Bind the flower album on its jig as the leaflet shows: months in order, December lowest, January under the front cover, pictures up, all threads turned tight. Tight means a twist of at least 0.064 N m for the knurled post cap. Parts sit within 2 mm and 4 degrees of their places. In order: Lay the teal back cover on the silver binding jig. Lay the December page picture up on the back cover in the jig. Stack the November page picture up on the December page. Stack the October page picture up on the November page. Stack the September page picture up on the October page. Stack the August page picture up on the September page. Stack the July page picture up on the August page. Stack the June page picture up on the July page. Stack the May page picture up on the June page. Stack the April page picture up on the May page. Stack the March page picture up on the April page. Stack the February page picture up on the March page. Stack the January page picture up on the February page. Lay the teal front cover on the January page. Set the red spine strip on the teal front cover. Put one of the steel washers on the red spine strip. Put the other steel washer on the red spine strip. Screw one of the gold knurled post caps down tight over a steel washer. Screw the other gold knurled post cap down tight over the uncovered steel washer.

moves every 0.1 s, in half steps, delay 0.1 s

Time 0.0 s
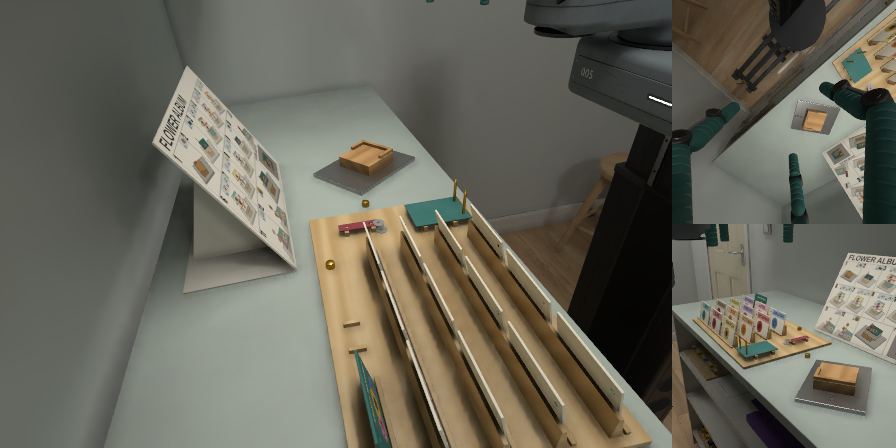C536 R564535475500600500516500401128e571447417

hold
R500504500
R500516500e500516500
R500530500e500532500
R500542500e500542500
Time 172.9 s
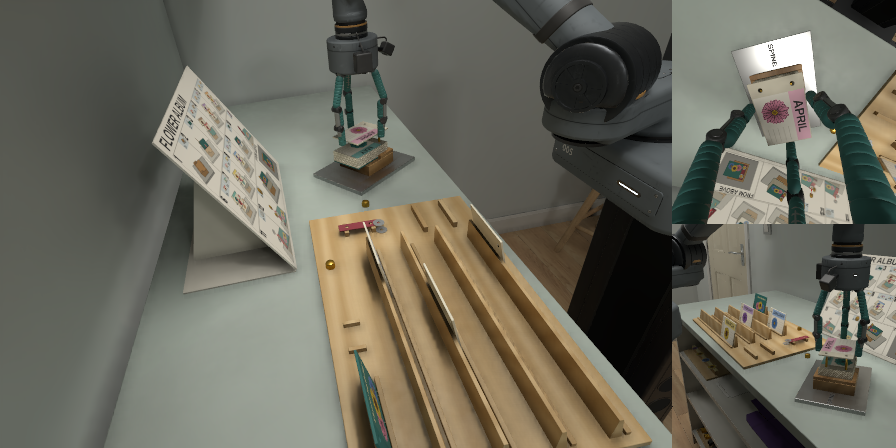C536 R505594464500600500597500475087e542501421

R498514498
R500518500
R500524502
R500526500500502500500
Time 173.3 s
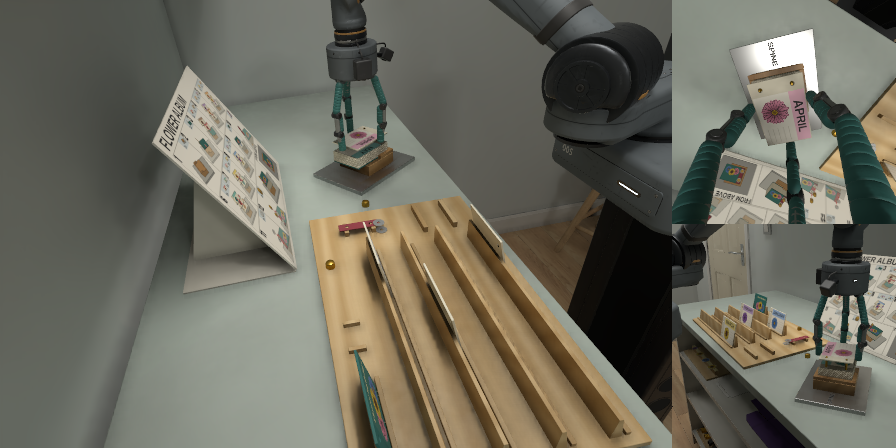C536 R505597464500600501597500476087e541502421

R498518500
R498506500
hold
hold
R500500500500500500511
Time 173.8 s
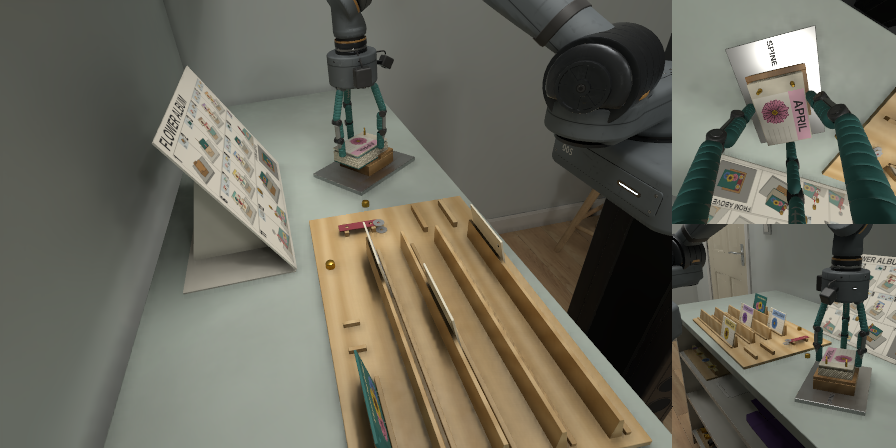C536 R505601464500600501597500475087e541504422

hold
hold
hold
hold
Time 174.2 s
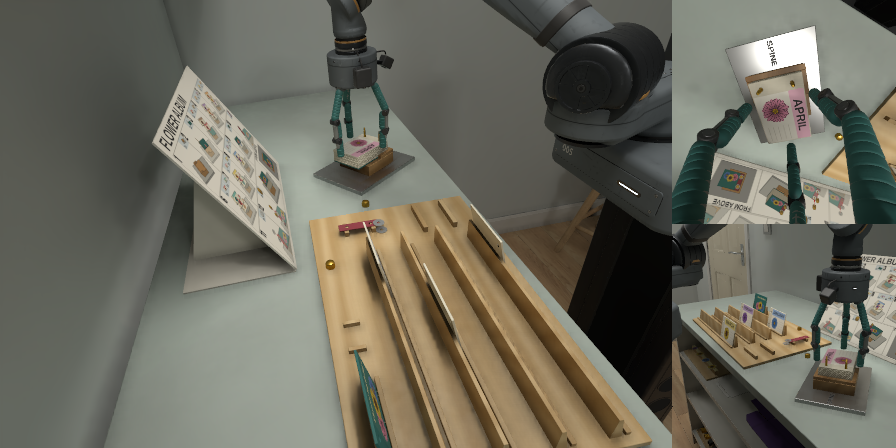C536 R505601464500600501597500475098e541504422

hold
R500478498
R503456494500502500493
R518450465502518498500
R533458433503536496484
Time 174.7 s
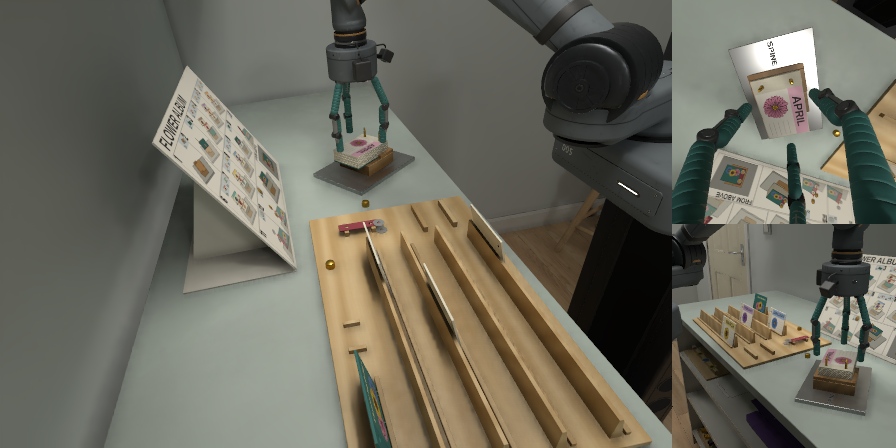C536 R506595463500600501596500473096e543499418

R542474408507550495500e539470414
R549488397509558495487
R554496392509562493500
R554498392507562493485
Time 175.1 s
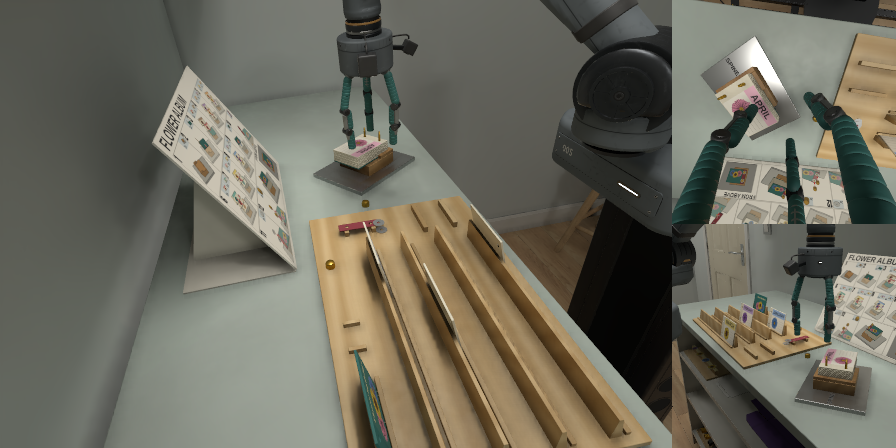C536 R515590443504600506579500439075e553492398

R554498390507562493500
R554498390507562493486
R554498390507562491500
R552498392507560491485
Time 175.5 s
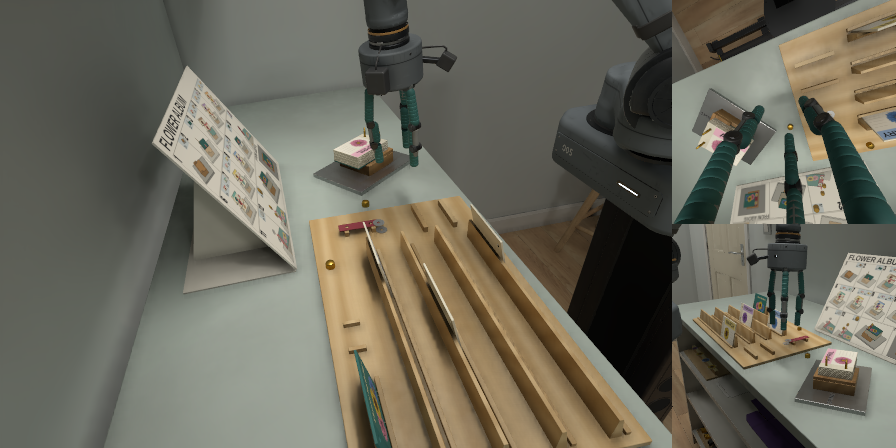C536 R524589422510599508548502412060e561488386

R552498390507560493500
R552498390507562493485
R552498390507562493500e540494450
R550498394505558493489e541496456
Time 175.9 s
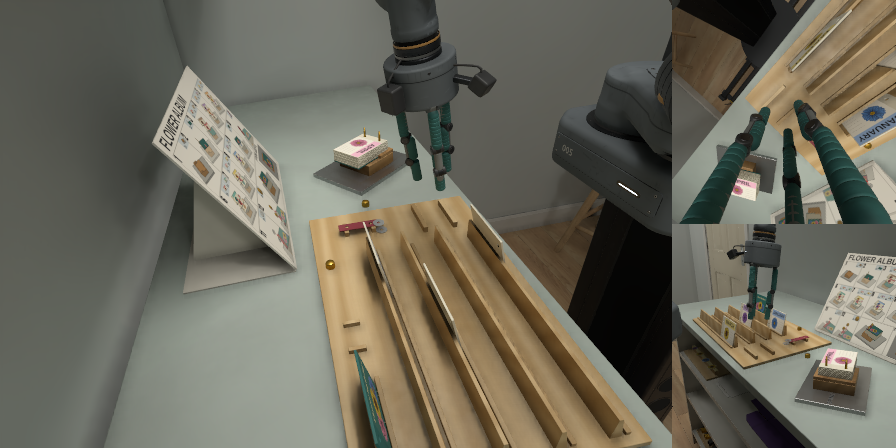C536 R535588398518598508504507400042e569484373

R544498409505550495500
R535502431503540496500
R523514459501524496500
R512520486
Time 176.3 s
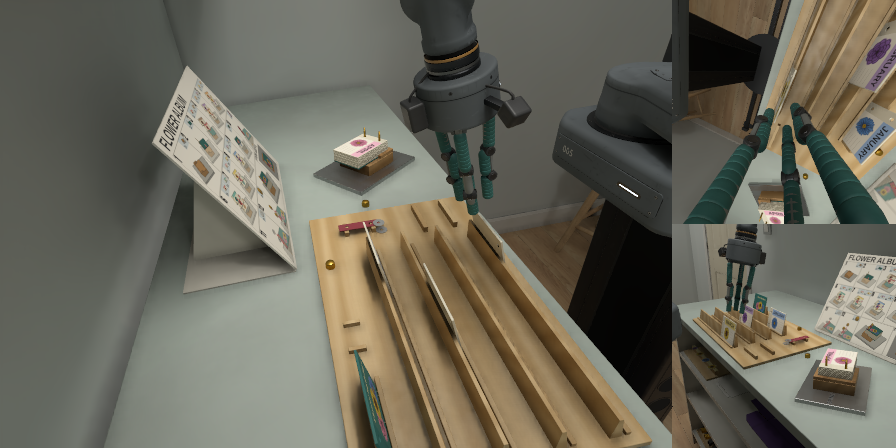C536 R545588378524597505467512406031e576483365

R504516497498502500500
hold
hold
hold
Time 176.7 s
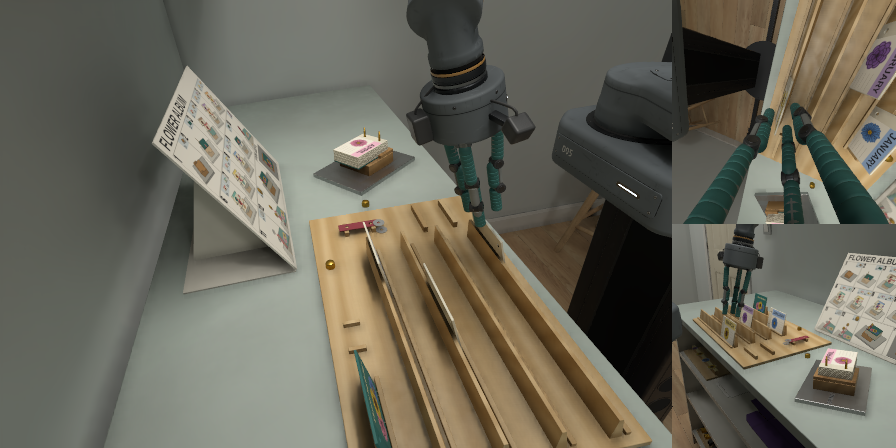C536 R546591376524597503463512408031e576484365

hold
R502518502
R504534501500500500489
R508536499
R510530501500500502500
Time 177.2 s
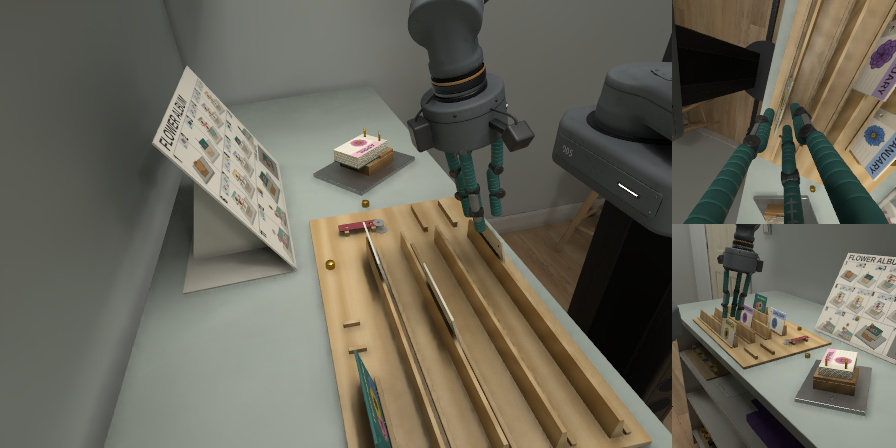C536 R547595376525597503463512408030e574485365

R510516501
R504504499
hold
R498500500498500500480
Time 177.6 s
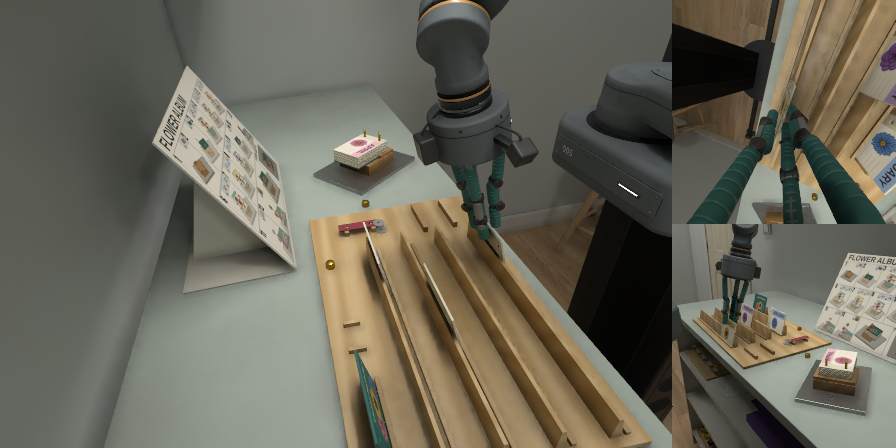C536 R548599376524597503463512408020e574486365

hold
hold
hold
hold
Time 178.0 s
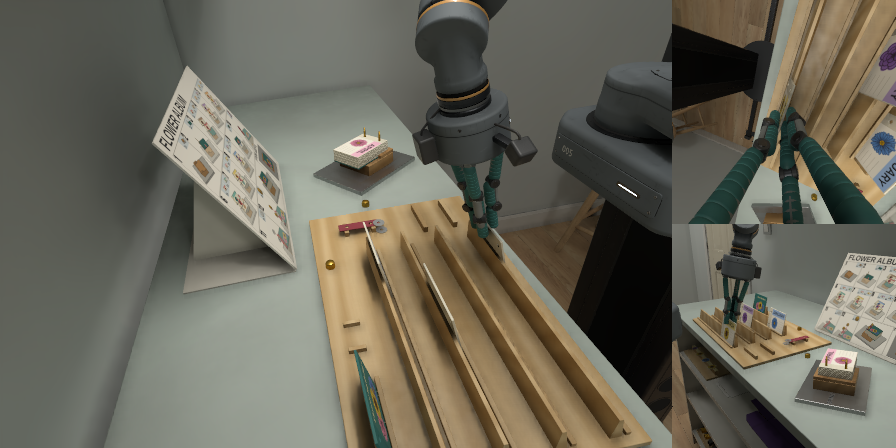C536 R548599376524597502463511408009e573486366

hold
hold
hold
hold
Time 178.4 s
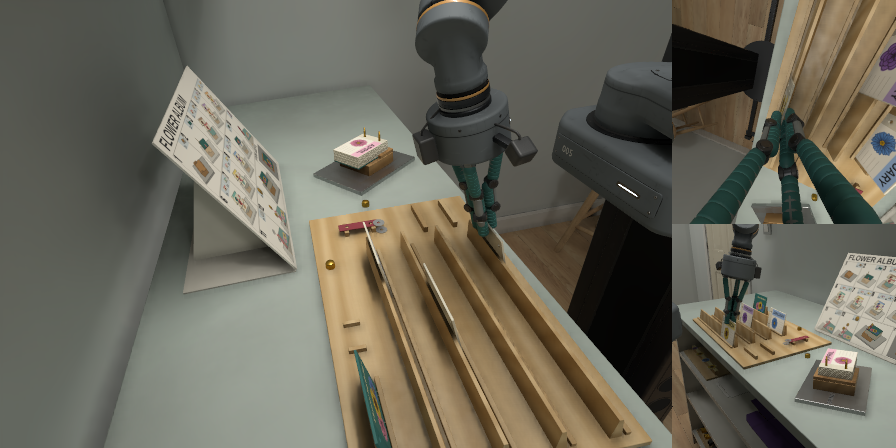C536 R548599376524597503463511408007e573486366

R500500500
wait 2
R500480500
R500458500
R500432500
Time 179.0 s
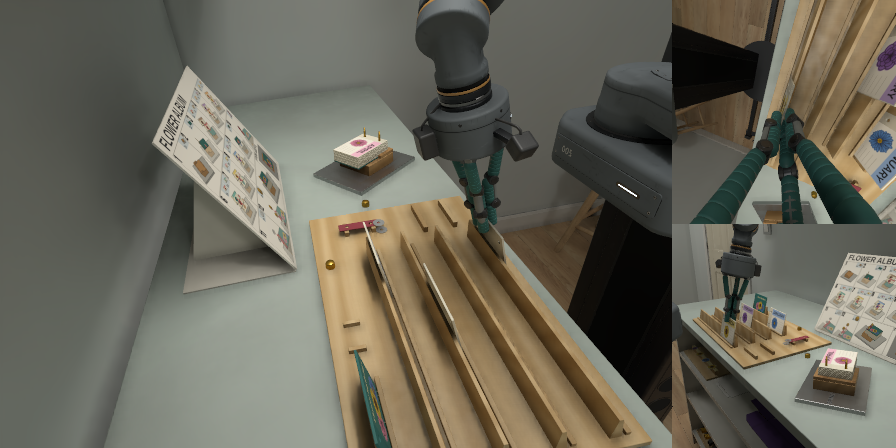C536 R548596376523597502463511408007e574485366

R500416502500502498500
R498422514497520494500
R494442533492540487500
R489472552487558482500
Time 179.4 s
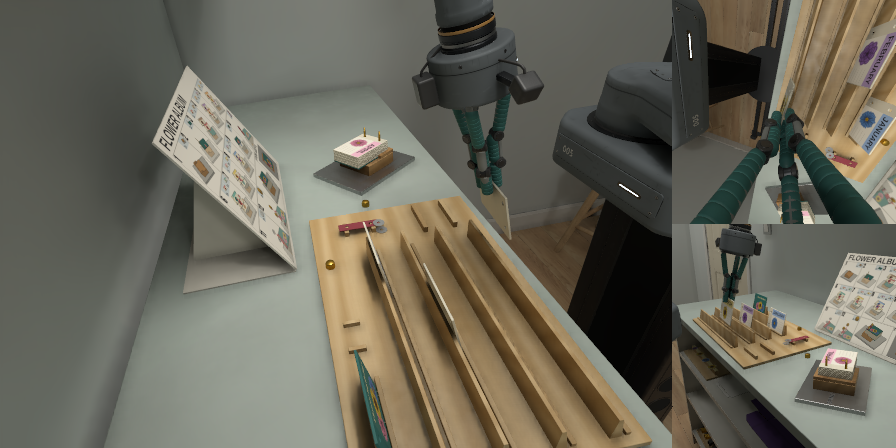C536 R548579378525597499454510412007e581480365

R484496563485572478500
R485508567485578478500e427532589
R485508567485578478500e440536595
R487508566485578480500
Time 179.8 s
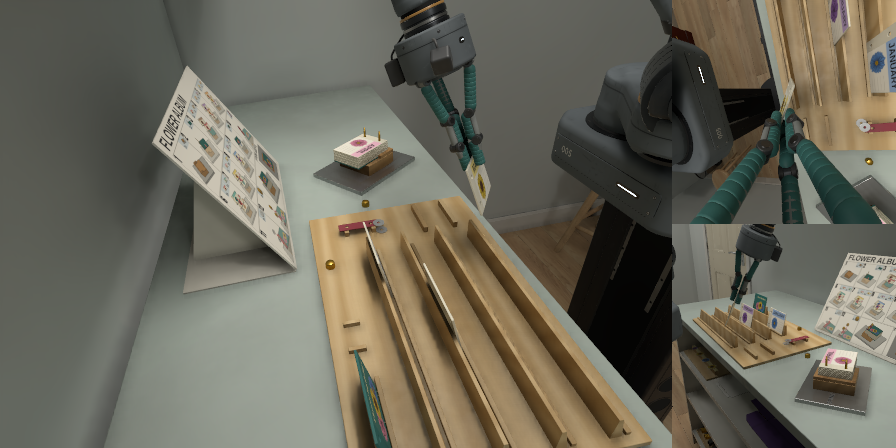C536 R545578392532591472417513446007e568484380

R483508567485578480500
R481508567485578480500
R483512565485576482500
R485532554488564485500
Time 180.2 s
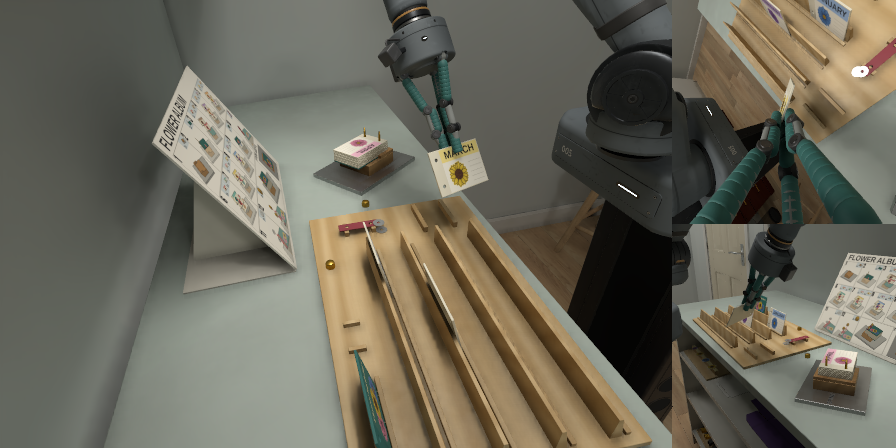C536 R541580407521581445403524499007e559491402

R488556542492550487500
R493572523497528492500
R497574508
R500558500
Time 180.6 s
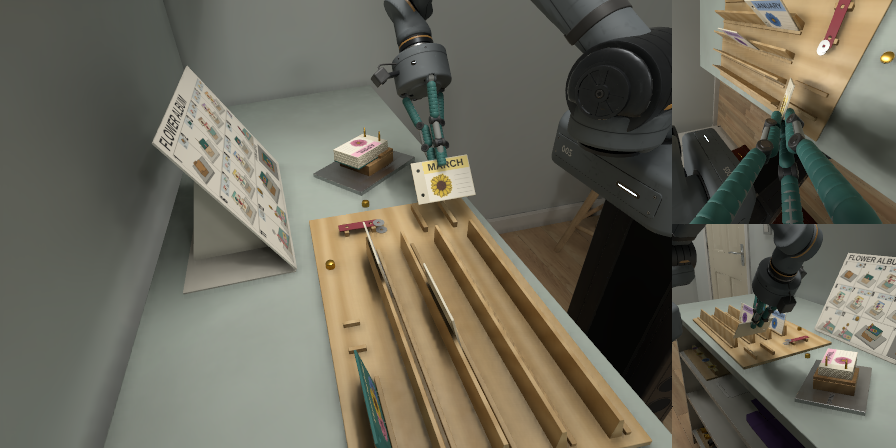C536 R539592414509576435409533526007e557500419

R500536498504498501510
R500518500502500502507
hold
hold
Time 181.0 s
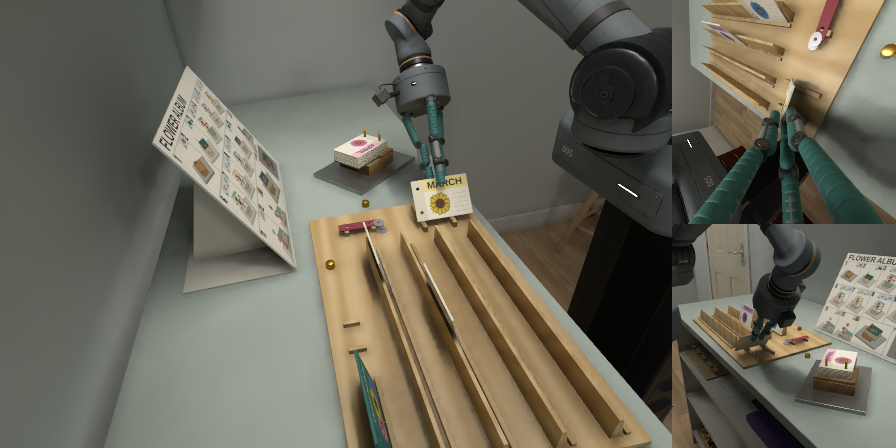C536 R539599414508576436409532526014e555505421

R500500502502500500507
R498510512e499516506
R495522525500498500513
R496532529
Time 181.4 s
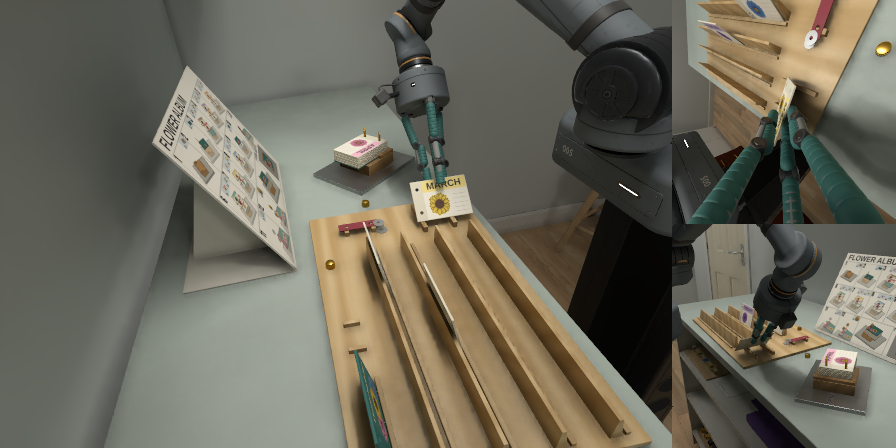C536 R539602417509577436409532526026e555508423

R496536529500500500507
R496530531
R496518531502500502515
R495490525
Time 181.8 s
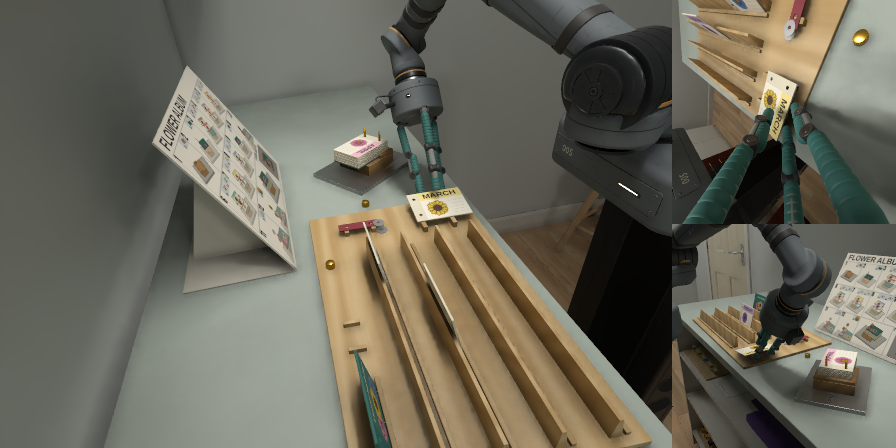C536 R538608423509576436409533526034e553513428

R498466514504502499520
R502464502512508498500
R505478489520514497516
R505490477530522496500
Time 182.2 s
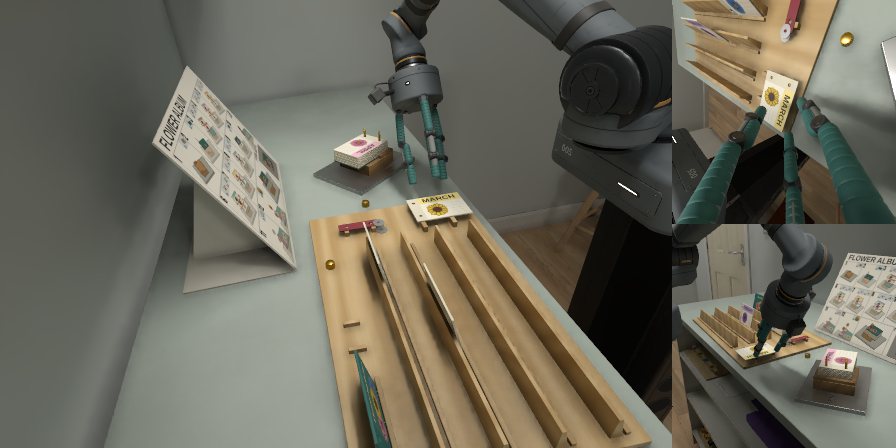C536 R538602425506582442411531534060e556506424

R506500471538528497520
R508502471542530496500
R510502470542530494516
R510502470544530494500e538444406
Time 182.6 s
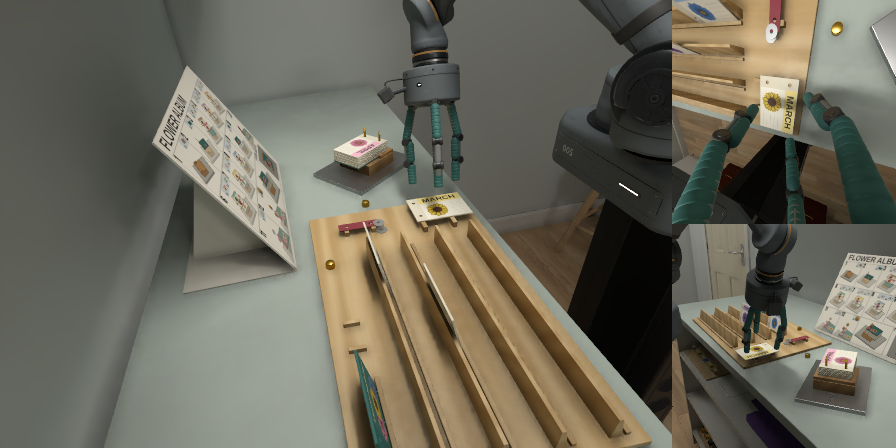C536 R539602419500594465421521557081e564498408

R510502472544530494517e530448411
R507502475540528495500
R507504479532522496500
R504512487520512497500
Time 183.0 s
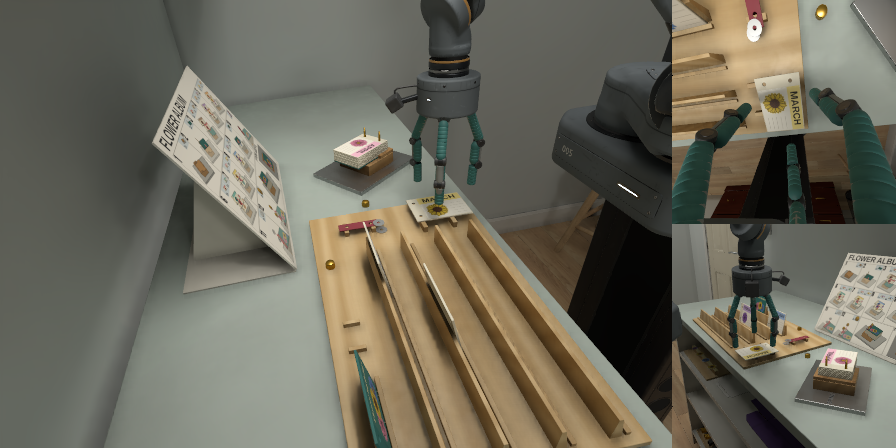C536 R541603413499600495436504577100e572487389

R499518496
R498514500
hold
hold
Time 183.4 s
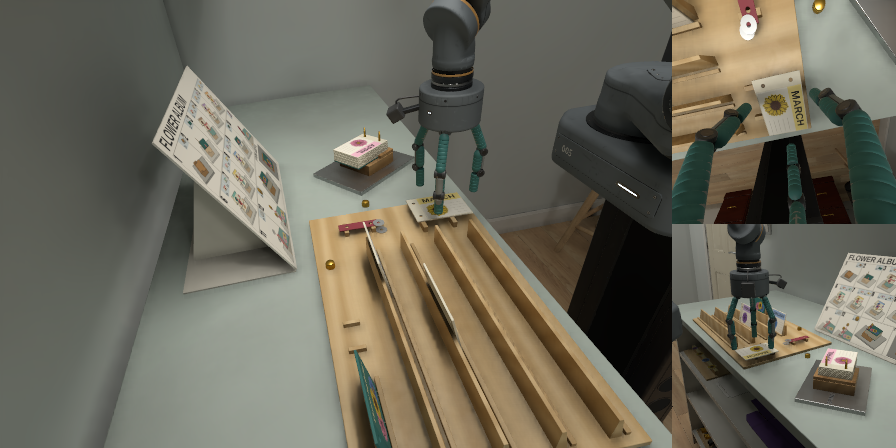C536 R541605412500600500438500579100e573487385

hold
R500500502500502500500
hold
hold
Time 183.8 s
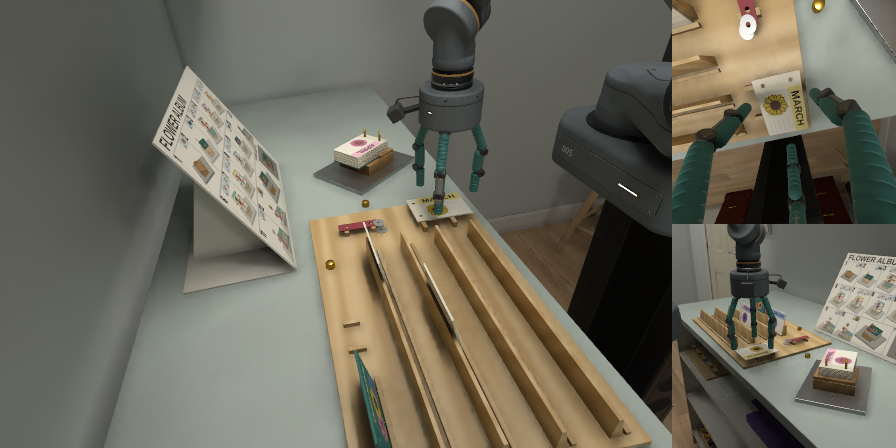C536 R542605412500600500439500579100e572487386

hold
R498516500
R496532501500500500495
R494532499
R494524499
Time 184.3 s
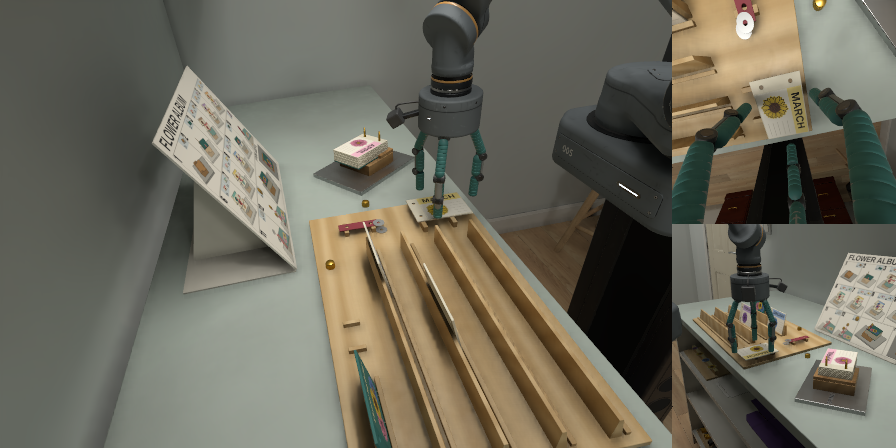C536 R541609412500600500439500579100e571489387

R496512499
R500504500
R500500500
R500500500498502500481
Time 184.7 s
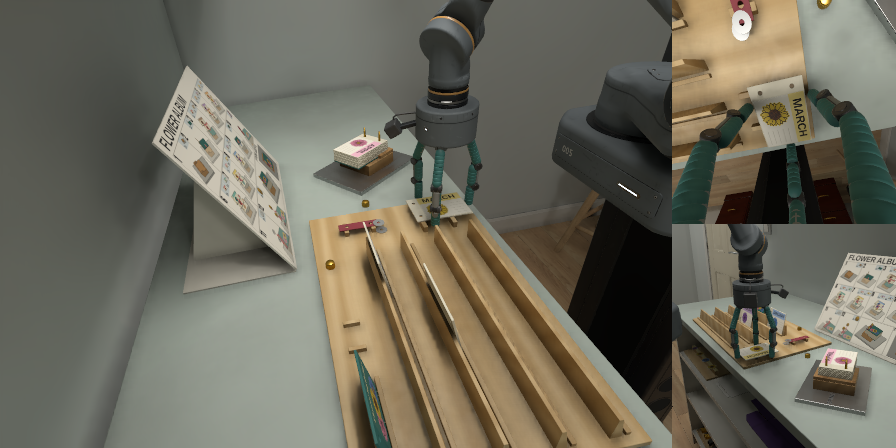C536 R541612412500600500439500579095e569491388

hold
R500500500500500500500
hold
hold
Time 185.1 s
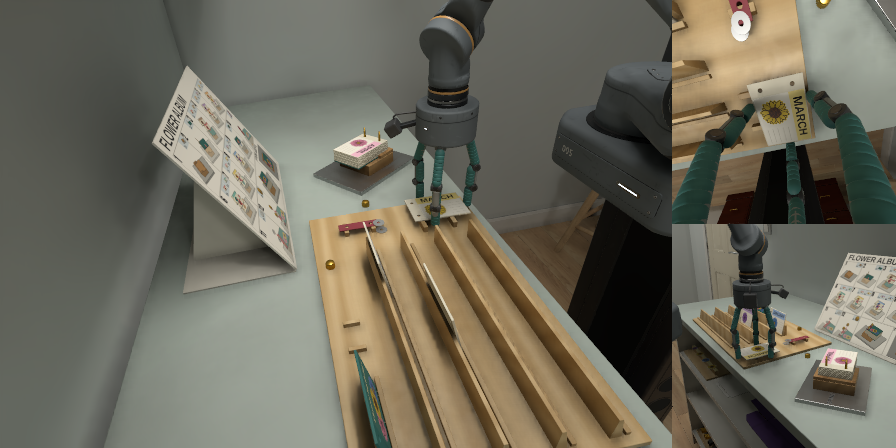C536 R540612412500600500440500580088e569491389

hold
hold
hold
R500482502
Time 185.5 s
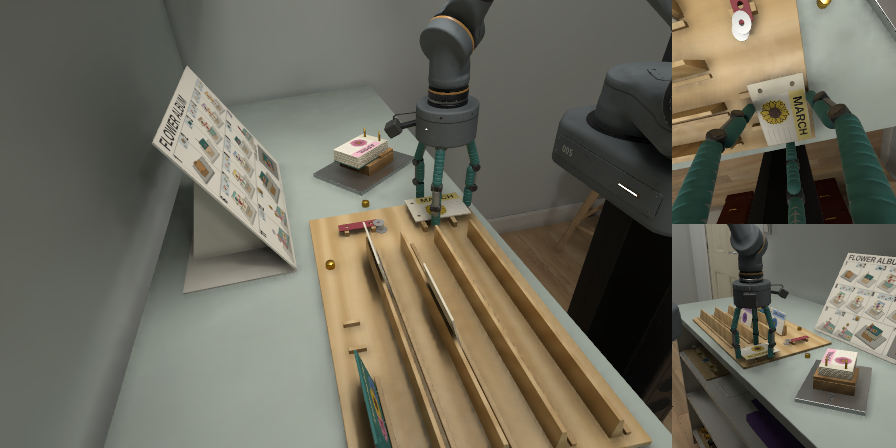C536 R540612412500600500439500580087e569491388

R500462500
R500438500
R500422500
R500416500
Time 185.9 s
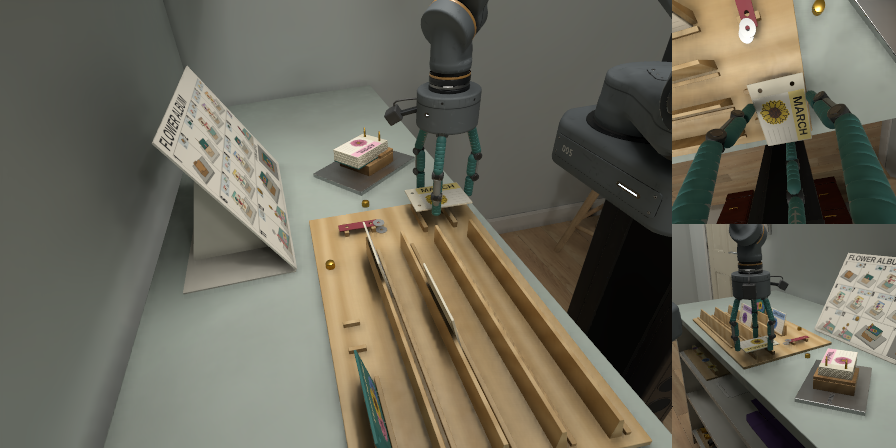C536 R540604412500600500440500580087e572486385

R500420498
R500436498
R500456500
R500480500
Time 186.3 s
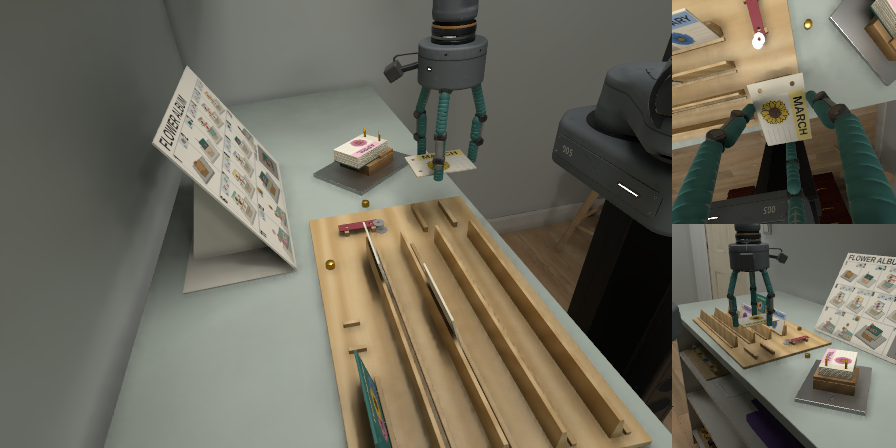C536 R540587412499600500439499580087e579480379

hold
R500500500
hold
R498500502500496500500
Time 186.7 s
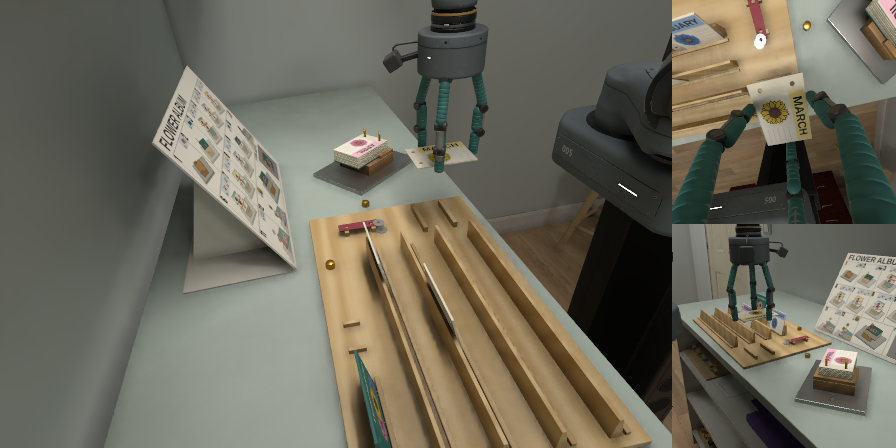C536 R540584412500600500439500580087e579479378

R493500511500480500500
R487500520500460500500
R480500529500438500500
R475500538500424500500
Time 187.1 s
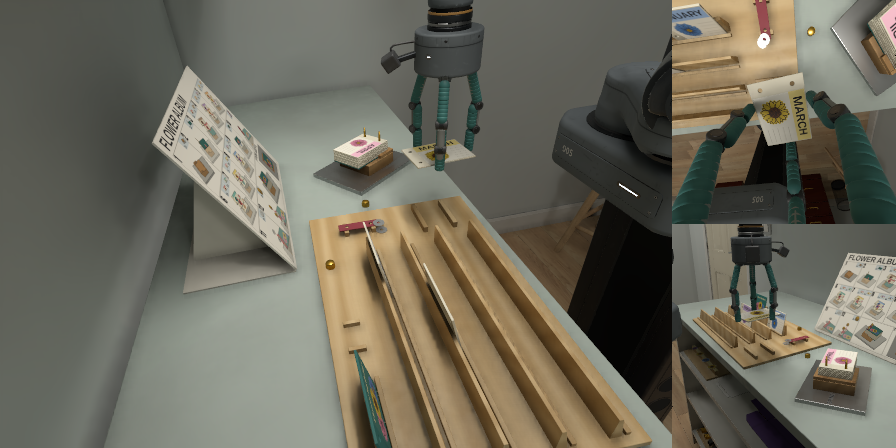C536 R539584415500600500424500565087e576481381

R473500540500418502500e477518527
R473500540500418502500
R475500538500418502500
R471500540502416500500
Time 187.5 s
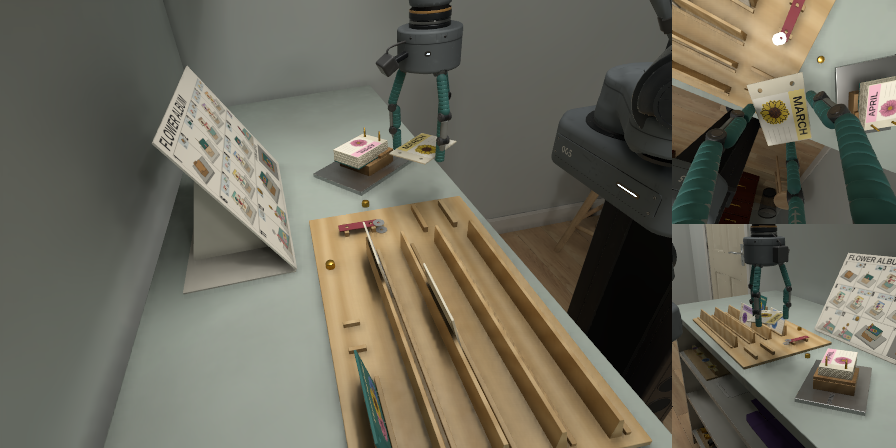C536 R534585422500600499401500516087e572483386

R471500540502416500500
R473500538500418500500
R475500540500418502500
R473500540500416502500
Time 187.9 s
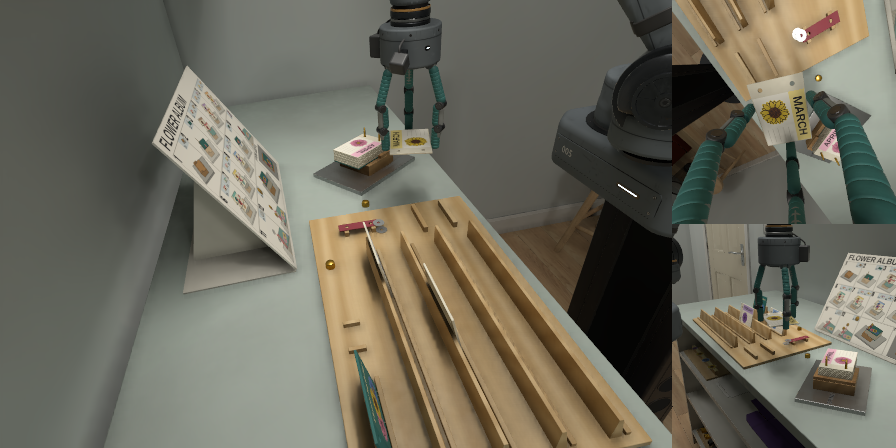C536 R527585432501600500415501448087e564486393

R473500540500416500500
R473500540500416500500
R473500540500418500500e476518530
R473498540500418502500
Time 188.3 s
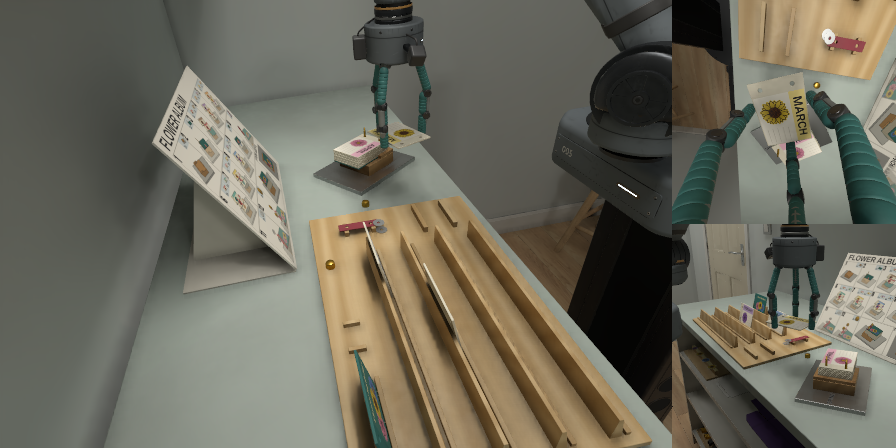C536 R522585440501600500456500410087e559488399

R473500538500416502500
R473500540500416502500
R473500540502418500500
R473500540502418500500
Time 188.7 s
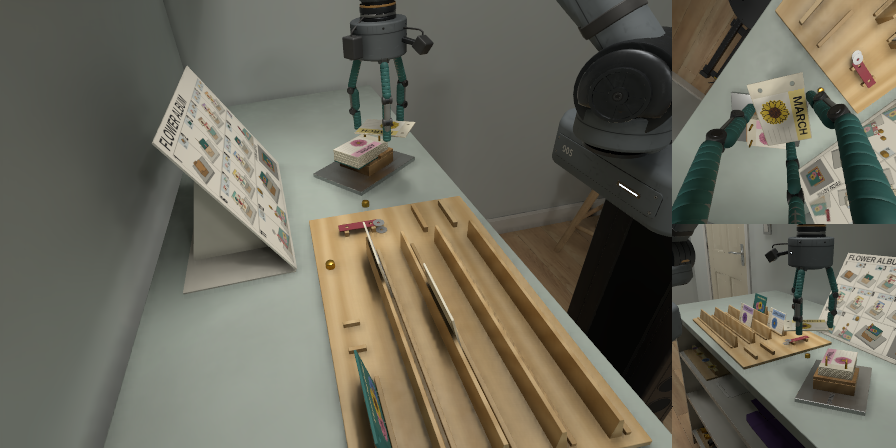C536 R516585448500600500517500402087e553492406

R473500538500416502500
R473500540500416502500
R473500540500418500500
R473504538500420500500
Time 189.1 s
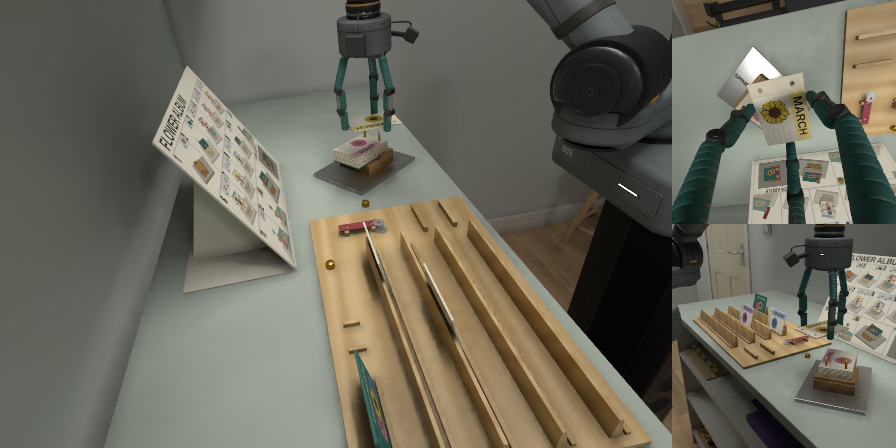C536 R510585457500600500572500431087e548494413

R478524531500436502500e482522529
R487542522500458502500e487530520
R495542509502478502500
R498532502
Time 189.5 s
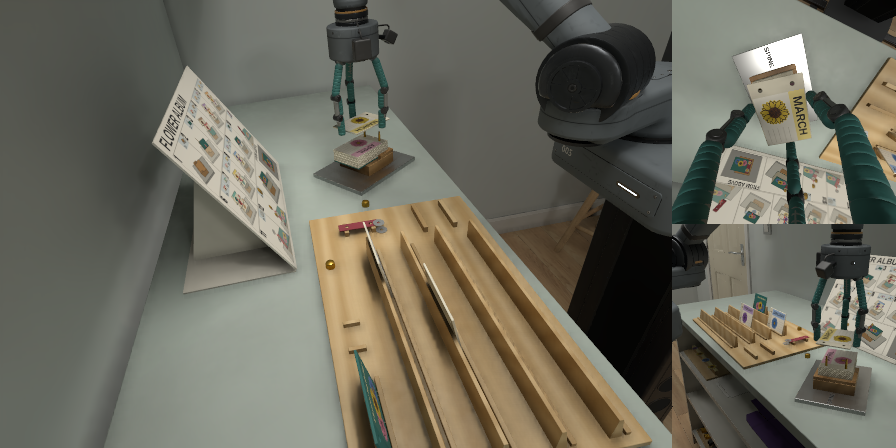C536 R506589464500600499596499472087e543499420

R500518498
R500506500500500500500
hold
hold
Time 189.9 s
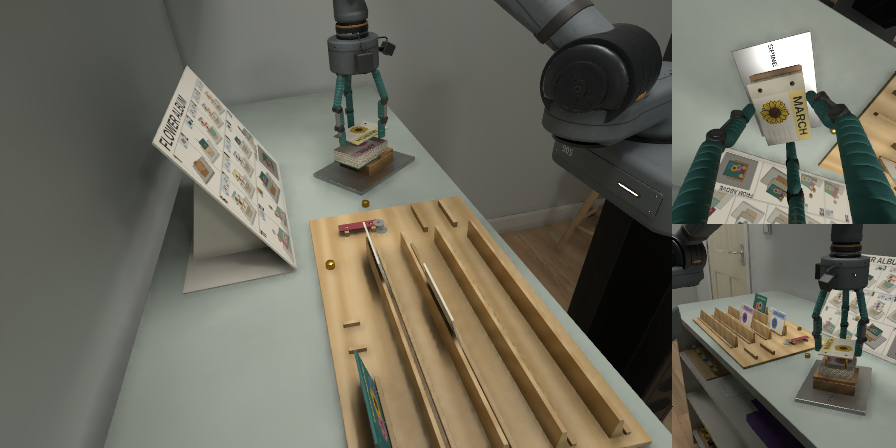C536 R506594464500600500597500475087e542500421

hold
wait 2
R498504500
R496508499
R496512499
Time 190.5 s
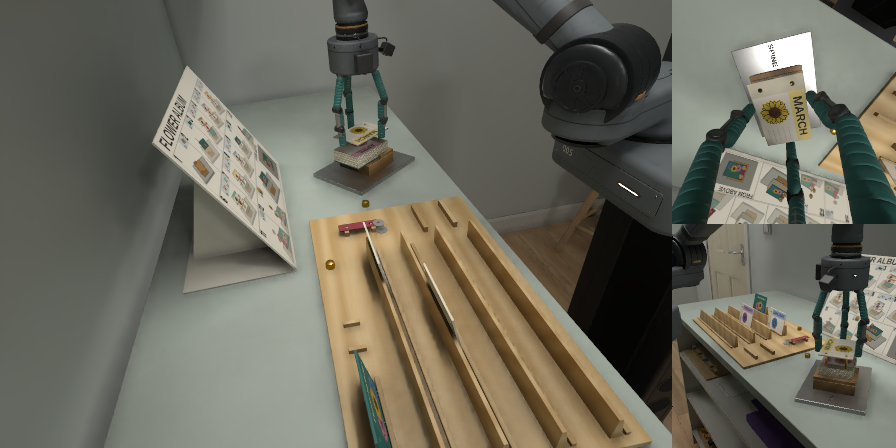C536 R505595464500600500597500475087e542501421

R498516500
R500522500
R500524500
R500516498
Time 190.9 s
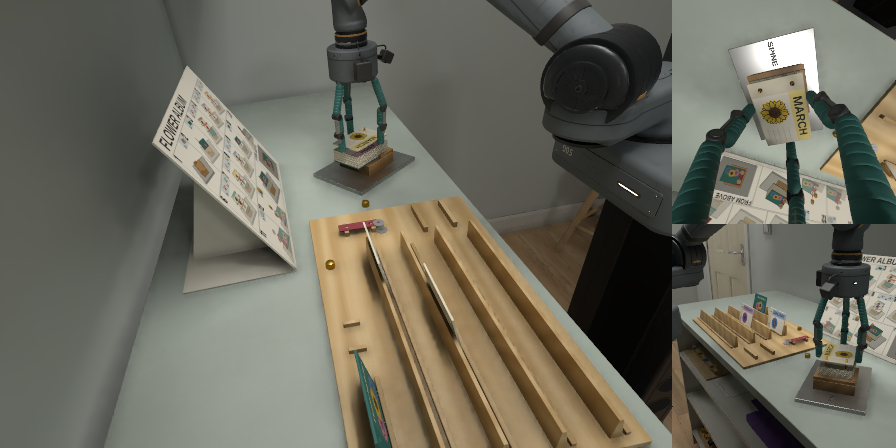C536 R505599464500600500597500475087e541503422

hold
R500500500
hold
R500500500500500500511
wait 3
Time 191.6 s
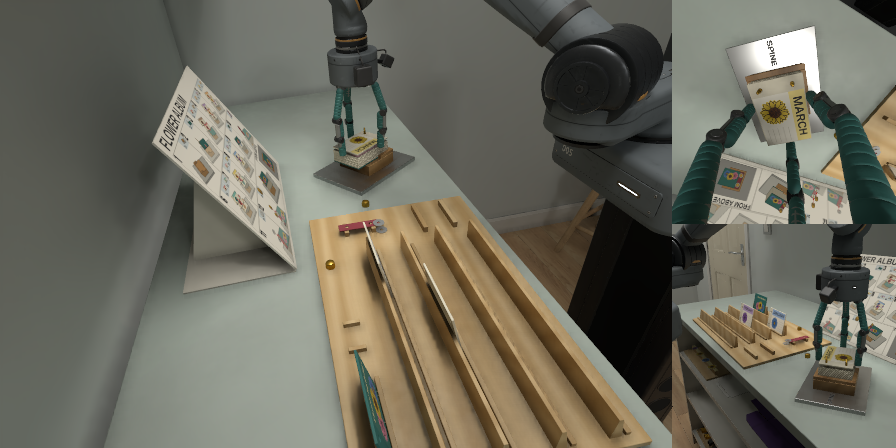C536 R505600464500600500597500475087e541503422

hold
hold
hold
hold
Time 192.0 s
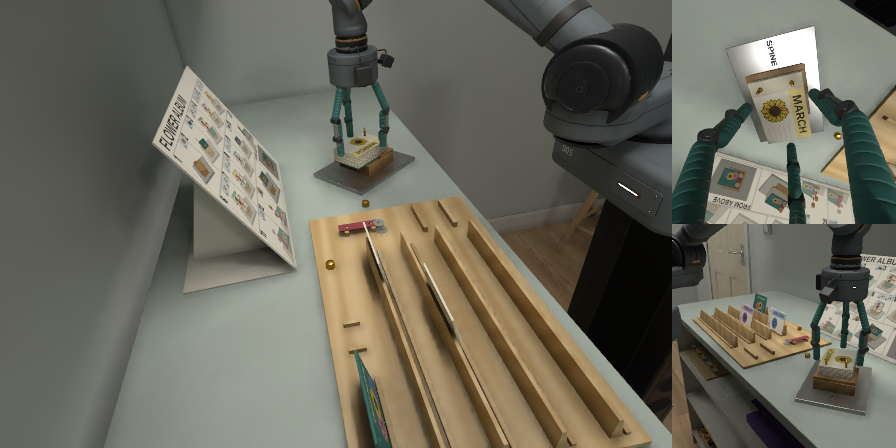C536 R505600464500600500597500475098e541503421

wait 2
R500478500
R501458494500502500495
R505454465502514498500
R509462430504530497487
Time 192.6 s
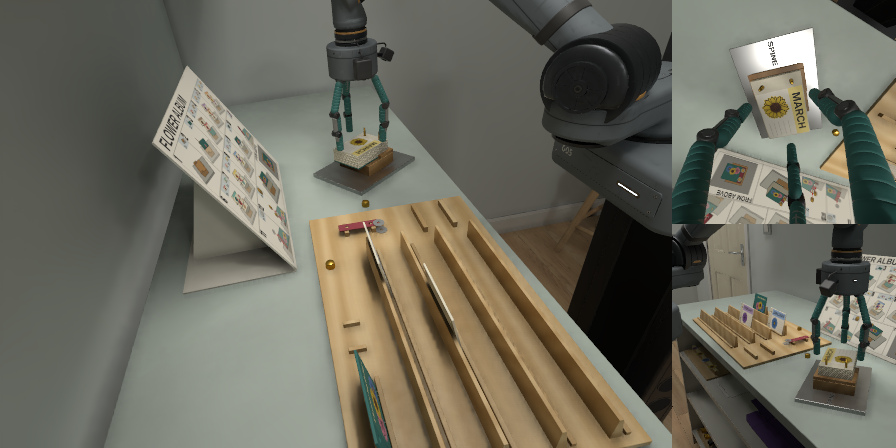C536 R505594463500600500596500473096e543499418

R513476399505540495500
R515490385505546495490
R516498381507548495500
R516498381507548493489
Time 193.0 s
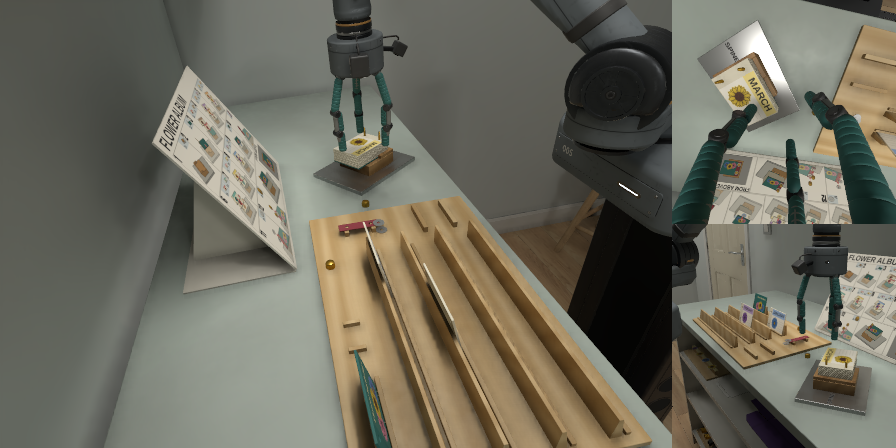C536 R508590441503600504583500445079e548493399

R516498381505548493500e522494420
R516498381505548495489
R516498381505548495500
R516498379505548493489
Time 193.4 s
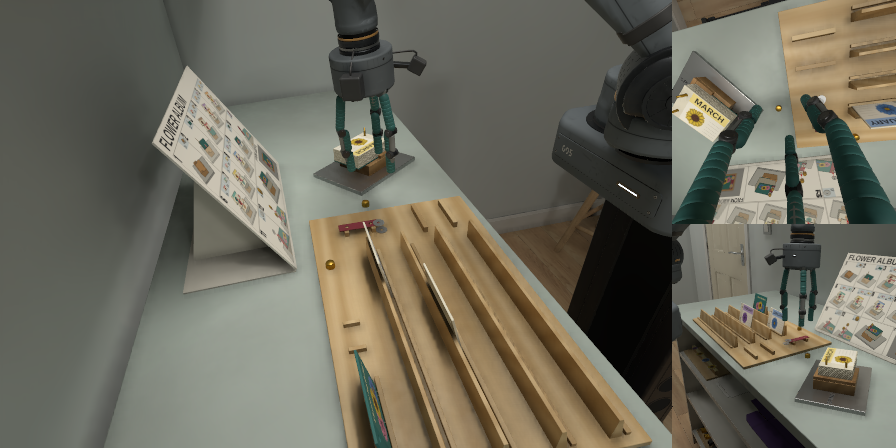C536 R511589414508599508558501419064e554491382

R516498379505548493500
R516498381505550495489
R516496381505550495500
R516498381505548495488
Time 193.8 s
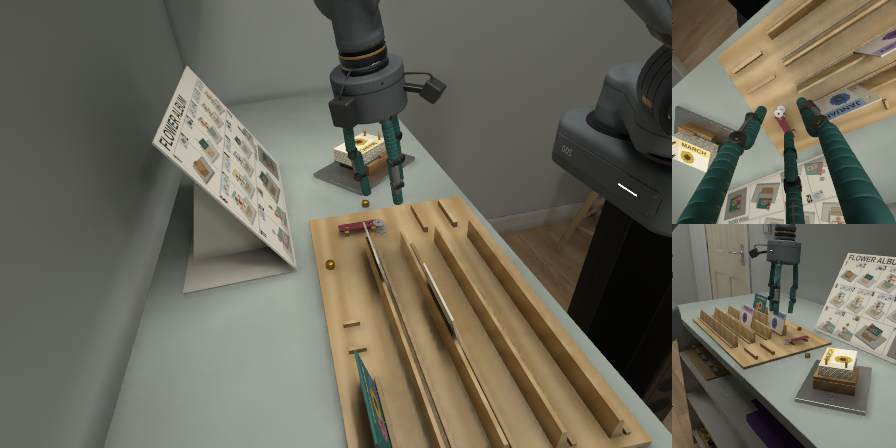C536 R514589388515599508525504403050e556490368

R514498381505548495500
R514498379506548497489e507516445
R516498381504548497500e505516449
R517498387503546496493e502514453
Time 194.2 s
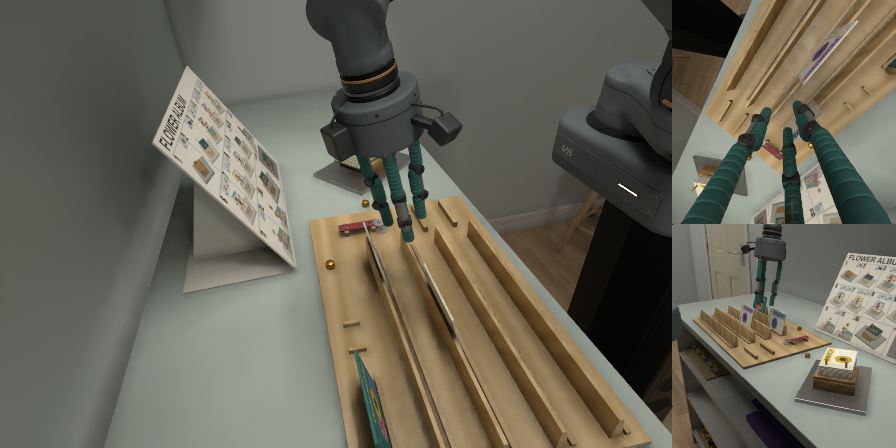C536 R517588365520598507494509401038e557492359

R512500408503538496500e497518460
R509504430502528498500
R509514460500516500500
R506520487
